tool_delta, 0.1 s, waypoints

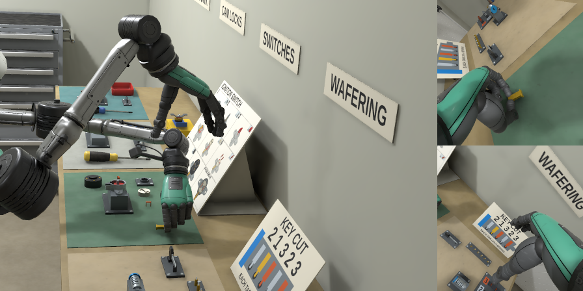R -35 402 1316, 0 100 0, 90 0 44, 96, tips 15 -12 123, 21 106 124, 4 106 125, -13 107 122, -28 104 102. L -71 753 1620, 0 100 1, -9 -1 100, 0, tips 18 -35 106, 19 -56 108, 7 -44 67, -10 -40 60, -21 -39 54. Base. Camera 762, 2 31 95, 100 -7 0

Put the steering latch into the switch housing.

R501500500 L524523479499499449499t501497498i500504498m500499497r500499499l500499499 B499501500
